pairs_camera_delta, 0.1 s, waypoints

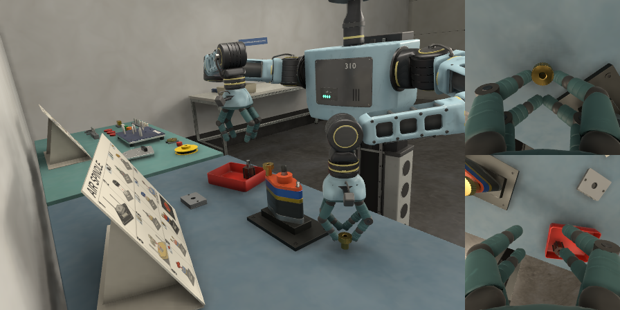R 21 -56 950, 11 95 29, -85 -7 53, 50, tips 18 -33 131, 19 33 131, -19 33 131, -19 -33 131. L 242 164 722, 11 95 30, -97 4 22, 22, tips 19 19 130, 19 -19 130, -19 -6 126, -19 7 126. Base. Camera 1297, -11 -95 -30

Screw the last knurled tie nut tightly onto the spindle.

R: position x=+0 y=+0 z=+1 rotation rx=+0.4 ry=+0.0 rz=+0.0 grip=+1 thumb thumb_x=+0 thumb_y=-1 thumb_z=+0 index index_x=+0 index_y=+1 index_z=+0 middle middle_x=+0 middle_y=+0 middle_z=+0 ring ring_x=+0 ring_y=+0 ring_z=+0 | L: position x=-5 y=-45 z=-15 rotation rx=-0.3 ry=-0.7 rz=-0.3 grip=-14 thumb thumb_x=+0 thumb_y=-9 thumb_z=-3 index index_x=+0 index_y=+15 index_z=-5 middle middle_x=+0 middle_y=+2 middle_z=+0 ring ring_x=+0 ring_y=-2 ring_z=+0 | base forward=+0 left=+0 turn_left=+0.0
